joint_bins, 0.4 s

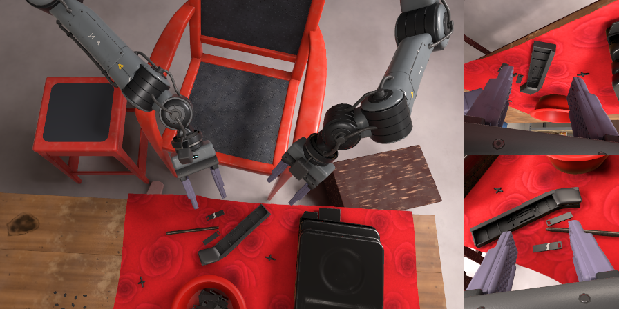R joints 61 40 -83 93 -15 -32 -97, 667 -104 89, 76 34 -55, 41 -91 1, 57. L joints 51 21 -40 78 -71 -36 67, 640 69 102, 40 -40 -82, 71 71 0, 60. Torso joints 306. Base. Camera 815 -46 871, -31 -1 -95, -5 100 1

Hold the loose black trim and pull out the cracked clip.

129 136 130 140 124 124 131 154 128 128 128 128 128 128 128 162 128 128 128 128
